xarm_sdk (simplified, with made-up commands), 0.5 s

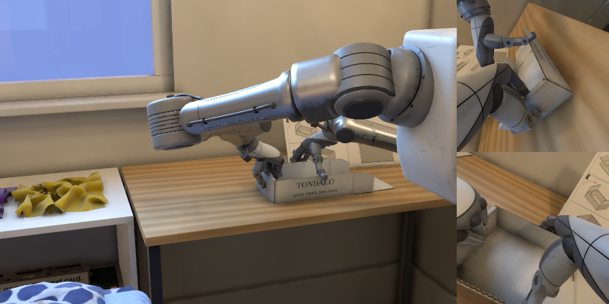R 664 61 813, -6 26 -96, 100 2 -6, 104, tips 6 -40 114, 24 133 120, 6 133 121, -12 132 118. L 658 183 799, 32 -4 -95, -5 100 -6, 0, tips 17 -42 131, 18 -60 132, 7 -48 66, -11 -46 60. Base. Camera -709 713 1305, 92 -28 -27, -29 -96 -1
right.set_servo_cartesian([663.6, 60.5, 813.0, -176.4, -15.3, 90.4])
right.set_gripper_position(850)
right.move_thumb(5.7, -39.5, 114.4)
right.move_index(24.5, 133.2, 119.8)
right.move_middle(6.4, 132.5, 120.9)
right.move_ring(-11.5, 132.0, 118.0)
left.set_servo_cartesian([658.2, 183.2, 798.9, -176.5, 18.5, -175.9])
left.set_gripper_position(0)
left.move_thumb(17.4, -41.6, 130.7)
left.move_index(17.9, -60.2, 131.8)
left.move_middle(6.9, -48.4, 65.7)
left.move_ring(-10.8, -46.2, 60.1)
base.move(0.0, 0.0, 0.0)

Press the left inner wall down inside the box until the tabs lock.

right.set_servo_cartesian([664.6, 61.8, 810.0, -176.9, -15.3, 90.5])
right.move_thumb(5.7, -40.4, 113.5)
right.move_index(25.5, 131.2, 120.8)
right.move_middle(6.5, 132.3, 121.2)
right.move_ring(-11.4, 131.7, 118.7)
left.set_servo_cartesian([656.4, 180.2, 773.7, -185.4, 17.9, -176.0])
left.move_thumb(20.6, -70.7, 116.6)
left.move_index(23.1, -33.6, 117.8)
left.move_middle(6.8, -48.1, 68.1)
left.move_ring(-10.8, -46.0, 60.4)
base.move(0.0, 0.1, 0.0)
